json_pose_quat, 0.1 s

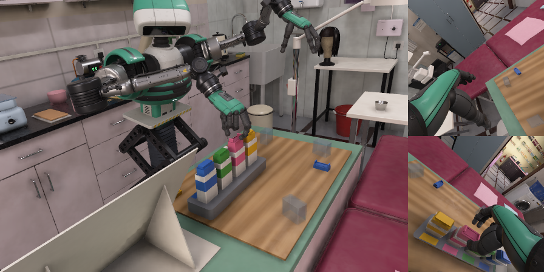R 545 -216 179, 3 -1 -100, 100 -1 3, 38, tips 15 20 125, 24 73 125, 6 73 125, -10 41 64, -22 40 57. L 584 168 365, 1 -1 -100, -100 0 -1, 96, tips 15 12 123, 21 -106 124, 4 -106 125, -13 -107 122, -28 -104 102. Base. Camera 997 -918 546, -58 71 -40, 79 60 -9
{"right": {"position": [0.545, -0.216, 0.179], "rotation": [0.014, 0.711, 0.703, 0.007], "gripper": 0.038, "thumb": [0.015, 0.020, 0.125], "index": [0.024, 0.073, 0.125], "middle": [0.006, 0.073, 0.125], "ring": [-0.010, 0.041, 0.064], "little": [-0.022, 0.040, 0.057]}, "left": {"position": [0.584, 0.168, 0.365], "rotation": [0.000, 0.707, -0.707, 0.004], "gripper": 0.096, "thumb": [0.015, 0.012, 0.123], "index": [0.021, -0.106, 0.124], "middle": [0.004, -0.106, 0.125], "ring": [-0.013, -0.107, 0.122], "little": [-0.028, -0.104, 0.102]}, "base": [0.000, 0.000, 0.000]}

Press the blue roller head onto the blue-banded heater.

{"right": {"position": [0.545, -0.217, 0.230], "rotation": [0.014, 0.710, 0.704, 0.007], "thumb": [0.015, 0.021, 0.125], "index": [0.023, 0.073, 0.125], "ring": [-0.010, 0.041, 0.066], "little": [-0.022, 0.040, 0.058]}}
